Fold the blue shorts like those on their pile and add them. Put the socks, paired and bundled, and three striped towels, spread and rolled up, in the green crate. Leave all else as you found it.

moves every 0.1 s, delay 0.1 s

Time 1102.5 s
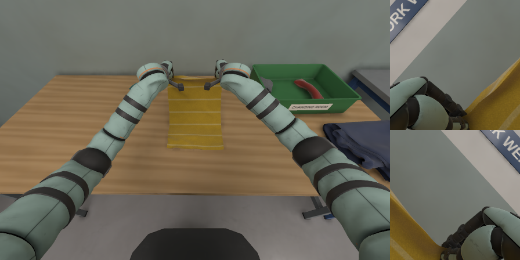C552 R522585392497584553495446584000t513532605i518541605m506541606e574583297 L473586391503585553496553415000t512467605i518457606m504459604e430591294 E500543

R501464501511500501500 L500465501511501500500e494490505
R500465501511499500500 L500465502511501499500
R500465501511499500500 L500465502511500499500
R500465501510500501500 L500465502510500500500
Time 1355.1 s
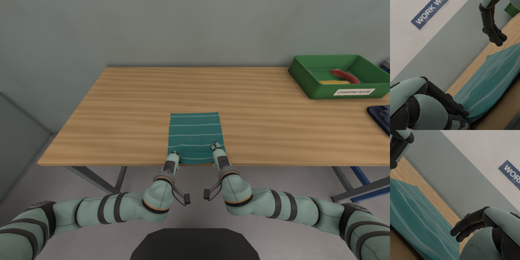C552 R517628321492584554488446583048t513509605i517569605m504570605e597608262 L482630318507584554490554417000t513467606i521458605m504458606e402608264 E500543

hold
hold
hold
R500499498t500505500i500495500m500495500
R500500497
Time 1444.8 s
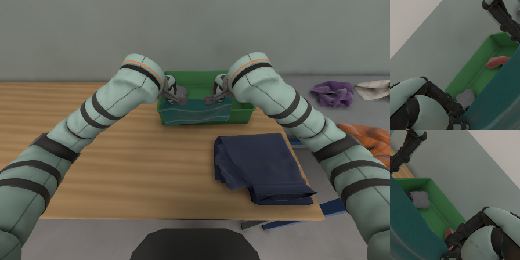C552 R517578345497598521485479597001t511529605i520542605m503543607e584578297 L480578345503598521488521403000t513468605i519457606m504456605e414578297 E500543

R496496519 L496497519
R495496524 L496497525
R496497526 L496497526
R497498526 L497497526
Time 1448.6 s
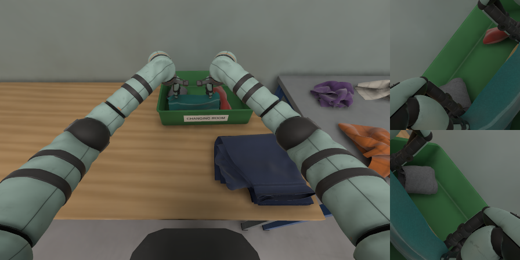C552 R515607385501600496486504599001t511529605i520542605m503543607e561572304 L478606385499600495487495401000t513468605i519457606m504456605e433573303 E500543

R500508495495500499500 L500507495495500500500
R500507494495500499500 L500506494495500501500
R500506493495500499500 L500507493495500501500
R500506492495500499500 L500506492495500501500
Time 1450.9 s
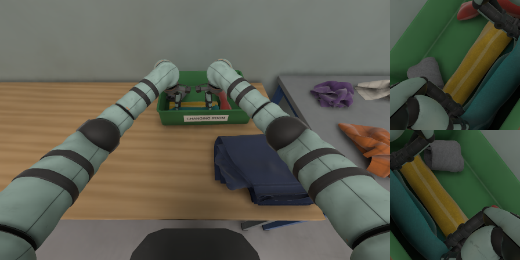C552 R515618377504596471486529595001t511529605i520541605m503542607e555572304 L478618377496596471487471405000t513468605i519458606m504456605e440574303 E500543

R501504496 L499503496
R501506496501500499500 L499506497
R500506499 L500506499501500500500
R500505502502500500500 L500505502502500500500
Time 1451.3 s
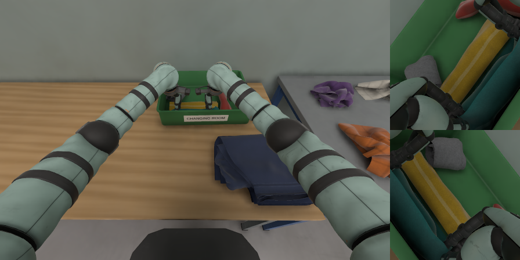C552 R515620376505596472486529595001t511529605i520542605m503542607e555574303 L478620376496596471487471405000t513468605i519458606m504456605e439575303 E500543

R501504504502500501500 L499504504502500500500
R501503504502500501500 L500503505502500500500
R500502505502500500500 L500502505503500499500
R500502505503500500500 L500502505503500499500
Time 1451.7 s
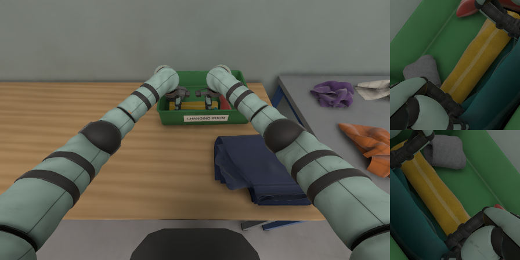C552 R515623379504596474486526595001t511529605i520542605m503542607e554574303 L478623379496596473487473405000t513468605i519458606m504456605e440575303 E500543

R500502504504500501500 L499502505503500500500
R501502504504500501500 L499503504504500500500
R501503504504500500500 L500503504504500499500
R500503504504500500500 L500503504504500499500
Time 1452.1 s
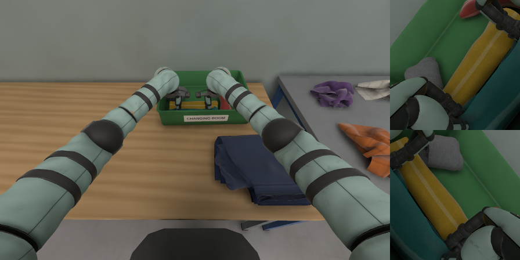C552 R515625382503598478486522597001t511529605i520542605m503542607e552574303 L478625382497598478487478403000t513468605i519458606m504456605e441575303 E500543

R501503503 L499502502503500500500
R500501501502500501500 L499502501502500500500
hold
L500499498501500500500t502481493
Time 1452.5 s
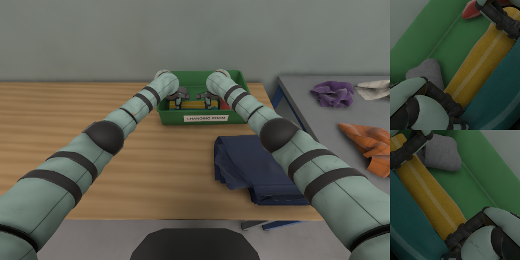C552 R515627384503598482486518597001t511529605i520542605m503542607e551573303 L478626384498598482487482403000t513468605i519458606m504456605e442575303 E500543

R501499497
hold
hold
L500498498
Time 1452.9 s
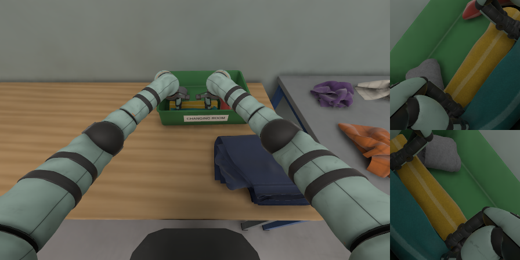C552 R515627384502598483486517597001t511529605i520542605m503542607e551574303 L478627384498598483487483402000t513468605i519458606m504456606e442576303 E500543

hold
hold
R501499498
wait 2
R502498497502499500500 L499498499502500500500
R503498496504499500500t503514495i498495497m500497497 L499499499504500500500t501488495i498505497m500501498
R502499498505500501500t502502499i498505500m500507499 L500499500504500500500t500500498i499494499m499493499
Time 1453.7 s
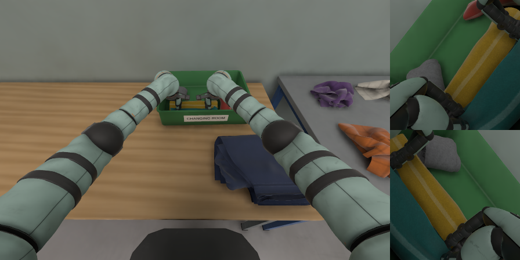C552 R515627384503599485485515598001t511529605i520542605m503542607e552575303 L478627384498599485487485402000t513468605i519457606m504456606e441576303 E500543

R501499501505500501500t502494500i499514501m500512499 L500498502505500499500t500509499i499487500m499489500
R501498502506500501500t502492500i499513500m500514499 L500498503506500499500t500511500i500487500m500489500
R500498502506500501500t501491500i499511499 L500498503506500499500t500511500i500489500
R500498503506500501500t500496500i499504499m500505500 L500498502507500499500t500505500i500496500m500497500
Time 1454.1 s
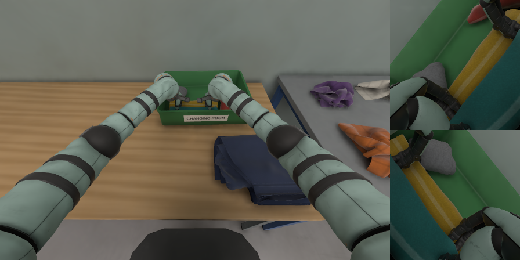C552 R515627386501600493485507599018t513524605i518554606m503554605e557578302 L478627386499600492487492401017t512475604i518445605m503445605e439578302 E500543

R500498503507500501500 L500498502507500499500
R499498502506500501500 L500498502506500499500
R499498502505500501500t500501500 L501497502505500499500
R500498501 L500498502
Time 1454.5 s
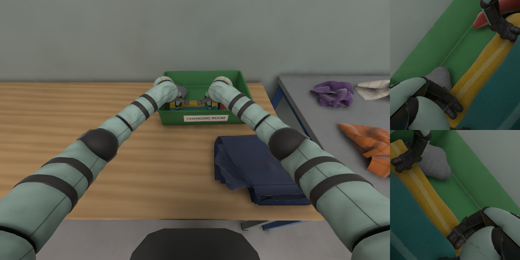C552 R515627388500600501485499599024t513521605i518557605m503557605e558580301 L478627388500600501487501401023t512478604i518443605m503443605e436580301 E500543

R501498501 L500498501
R500496500 L500495500
R500493498 L500492499
R500489498 L500489498
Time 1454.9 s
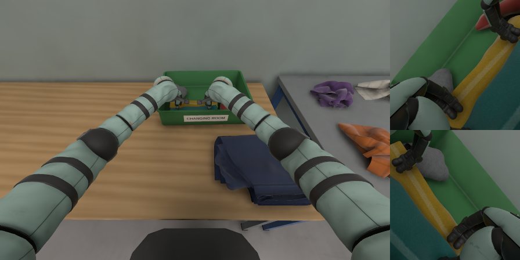C552 R515626389500600503485497599023t513522605i518557605m503557605e558580301 L478626389500600503487503401023t512478604i518443605m503443605e437580301 E500543

R500485498e503492503 L500486498
R501480498501500500500e505492503 L500481497501500500500e496493503
R500476497502500500500e506494502 L500476497502500500500e493492503
R500472495502500501500 L500472495502500500500
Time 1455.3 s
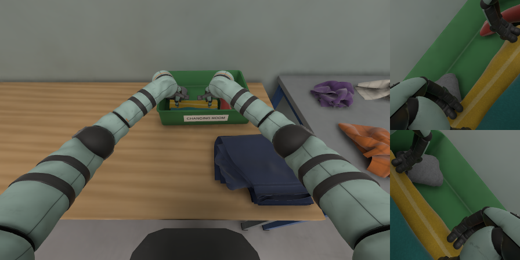C552 R515619389500600505485495599023t513522605i518557605m503557605e561578302 L478619389500600504487504401023t512478604i518443605m503443605e435579301 E500543

R500468493502500501500 L500468494502500499500
R501463492503500500500 L500463493503500499500
R500464492504500500500 L500463492504500500500
R500476494 L500476494
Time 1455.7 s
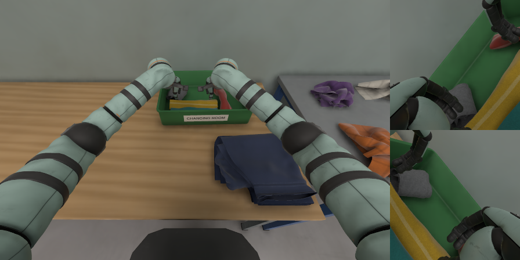C552 R515605386499600509485491598023t513522605i518557605m503557605e566576302 L478605387501600509487509401023t512478604i518443605m503443605e430576302 E500543

hold
L500498499500500500500
L500499499
hold
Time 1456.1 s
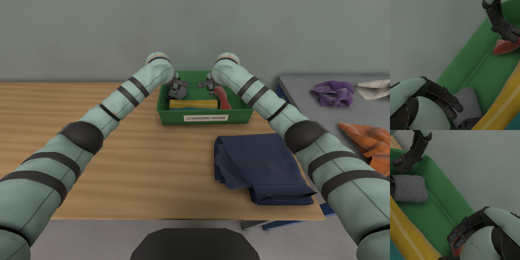C552 R515602386499599510485490598023t513522605i518557605m503557605e567574302 L478601386501599510487510401023t512478604i518443605m503443605e429575302 E500543

hold
R500498499
R499498499
R499498499
hold
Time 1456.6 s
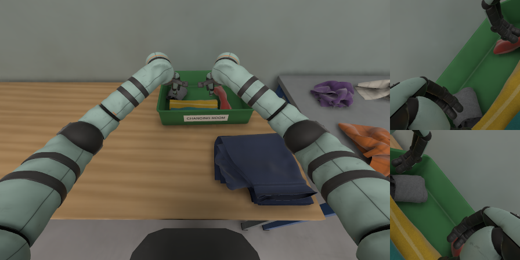C552 R515602386499599510485490598023t513522605i518557605m503557605e567574303 L478601386501599510487510401023t512478604i518443605m503443605e428575302 E500543

hold
R505494497499499500500 L499494497498500500500
R510489496496499500500 L497490495496501500500
R515485495494499500500 L495486493494501501500
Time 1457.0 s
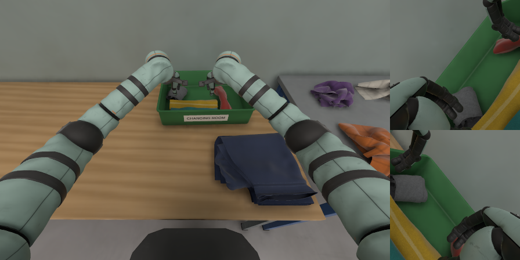C552 R516600385499600509485491598023t513522605i518557605m503557605e567574303 L478600386501600508487508401023t512478604i518443605m503443605e429575302 E500543

R519483494492498499500 L493483492492501501500
R521483493491498498500 L492483492491502501500
R522485492491499498500 L492484491491502501500
R522486492492499499500 L492485491492501501500
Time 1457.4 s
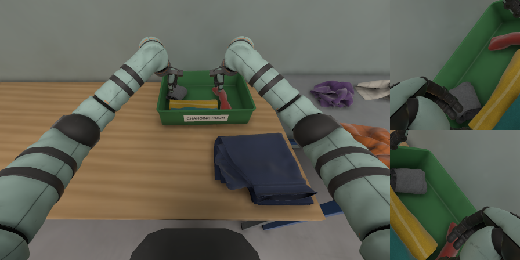C552 R525594383501600497482503598023t513522605i518557605m503557605e571570303 L475594383500600496484496401023t512478604i518443605m503443605e428570304 E500543

R523487493492499499500 L491487491492501502500
R524488493492499498500 L491488491492501502500
R523489492492498498500 L492489491493501501500
R524490491493499499500 L491491491493501501500
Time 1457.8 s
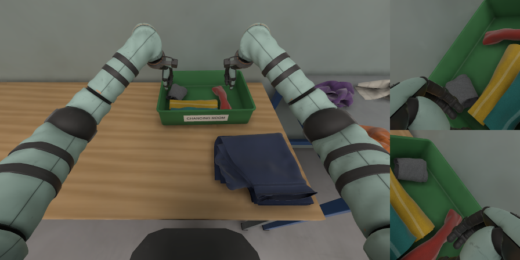C552 R535589380503599485481516597023t513522605i518557605m503557605e575566304 L471589379497599484483484403023t512478604i518443605m503443605e428566305 E500543

R524491491493499499500 L491491492493501502500
R525492492493499498500 L491491492493502502500
R523493492493499498500 L491492491493502501500
R519495493495499499500 L493495493495501501500
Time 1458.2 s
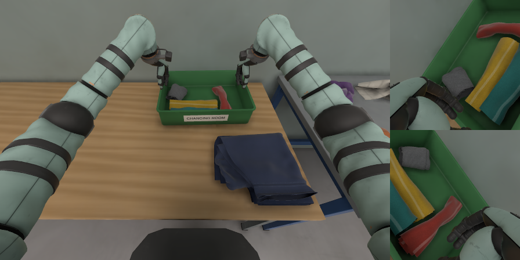C552 R546586376505597474479526594023t513522605i518557605m503557605e579562303 L467586375495596474481474405023t512478604i518443605m503443605e427562305 E500543

R513496495497499499500 L495497495497500501500
L497497496
R501498498
hold
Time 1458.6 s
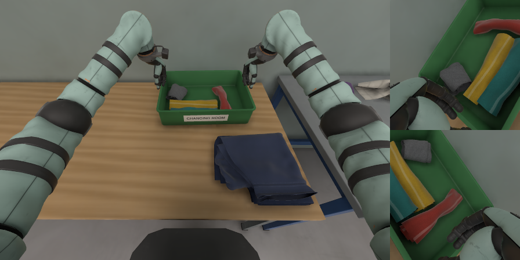C552 R551585375506595471479530593023t513522605i518557605m503557605e582561303 L465585374494595470481470407023t512478604i518443605m503443605e427561306 E500543

hold
R500495491502501500500t500497500i500503500m500502500 L497496492502499499500t500503500i500497500m500497500
R499491483504503501500t500492500i500508500m500508500 L494492484504498499500t500509500i500491500m500491500
R498488475506504501500t500486500i500513500m500513500 L490488475506497499500t500514500i500486500m500486500
R498486469507504501500t500483500i500517500m500517500 L488486470507496499500t500517500i500483500m500483500
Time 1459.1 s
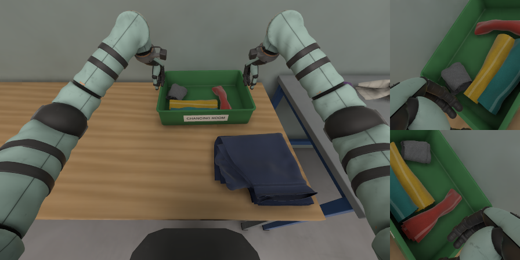C552 R550584372505596473480527594028t513520605i518560605m503559605e585562301 L464584371495596473482473405028t512481604i518440605m503440605e422563304 E500543

R497487467507504501500t500482500i500517500m500517500 L487487468508495499500t500517500i500484500m500484500
R498488467507505501500 L487488467508496499500
R498490467508505502500 L488490467507496498500
R498491467508504502500 L488491467507496498500
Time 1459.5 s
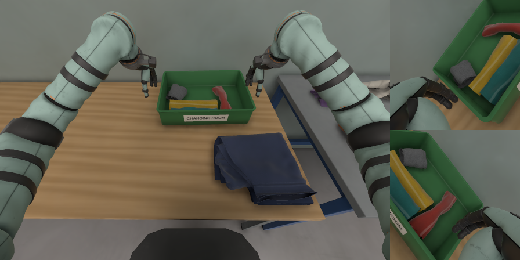C552 R550579359503599485487515598066t513500605i518579605m503579606e598565294 L459579358498599486488486402066t512500604i518421605m503421605e407567298 E500543

R498492466507504501500 L488492467507496499500
R498492466507504501500 L489492466507496500500
R499493466507503501500 L490493466507496500500
R499493466507503500500e515497486 L490494466507497500500e479498482
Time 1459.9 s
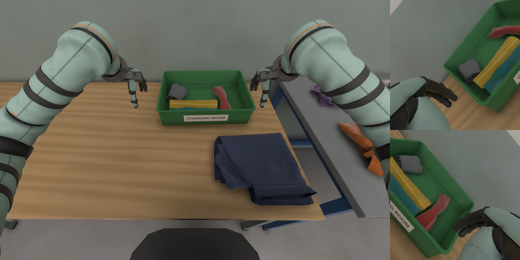C552 R549576345501600498493502600071t513498605i518581605m503581605e607564287 L454576345500600498494498400070t512502604i518420605m503420605e394566290 E500543

R499495466507504500500e513496487 L490494466507497500500e480498482
R498495467507504501500e512494488 L490495467507496499500e481495482
R499497473505502501500 L492497473505497500500
R499497482504501500500 L495498481503498500500
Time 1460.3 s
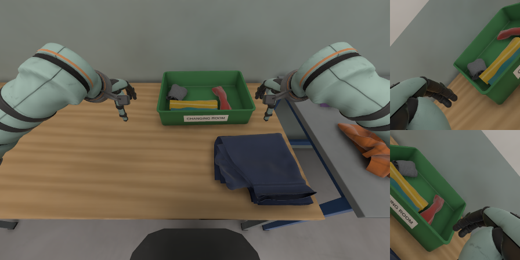C552 R548574331500599510498490599071t513498605i518581605m503581605e614562281 L450574331500599511499511401070t512502604i518420605m503420605e385565282 E500543

R500498491 L498499491
R500499497 L499499497500500500500
hold
hold
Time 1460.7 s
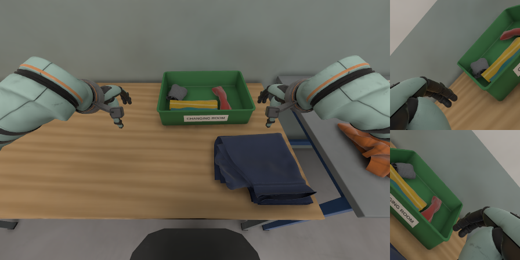C552 R548574327500599514499486599071t513498605i518581605m503581605e616560279 L448574326500599514501514401070t512502604i518420605m503420605e382563279 E500543

hold
hold
hold
hold
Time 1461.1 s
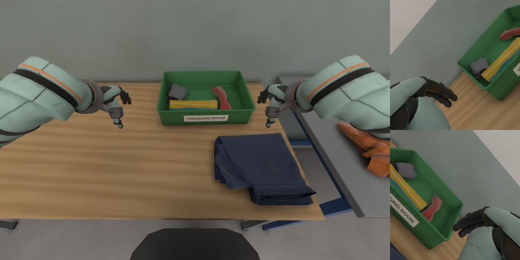C552 R548574327500599514499486599071t513498605i518581605m503581605e616560279 L448574326500599513501513401070t512502604i518420605m503420605e382563279 E500543

hold
hold
hold
hold
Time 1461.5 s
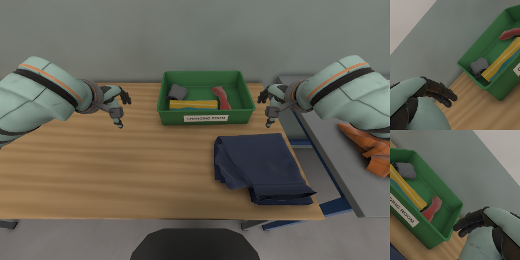C552 R548574327500599514499486599071t513498605i518581605m503581605e616560279 L448574326500599513501513401070t512502604i518420605m503420605e382563279 E500543

done
